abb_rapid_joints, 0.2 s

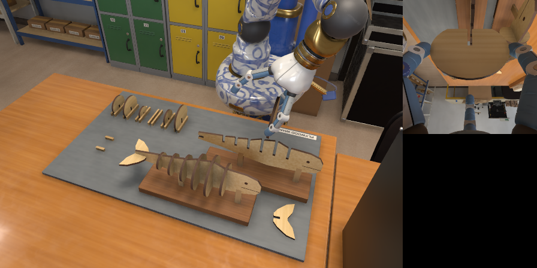R joints -45 31 -7 71 -20 90 58, 487 229 252, 9 -44 -89, 94 -26 23, 126, tips 0 -69 146, 59 35 147, -65 38 146. Torso joints 407. Base. Camera 1045 424 686, -62 -41 -67, -55 84 -1
MoveAbsJ [-44.7,30.8,-7.4,71.4,-20.0,90.1,58.2], vmax, fine, tool0;
g_MoveTo 126.4;
Set_thumb [0.0,-69.5,146.2];
Set_index [59.2,35.1,147.4];
Set_middle [-65.2,37.7,146.5];
Set_torso [407.0];
Set_base [0.0,0.0,0.0];

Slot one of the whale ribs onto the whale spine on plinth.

MoveAbsJ [-45.8,33.5,-7.2,67.8,-20.0,91.2,59.4], vmax, fine, tool0;
g_MoveTo 122.8;
Set_thumb [0.0,-66.8,146.7];
Set_index [57.9,33.2,148.3];
Set_middle [-65.7,38.2,147.0];
Set_base [0.0,-0.1,0.0];
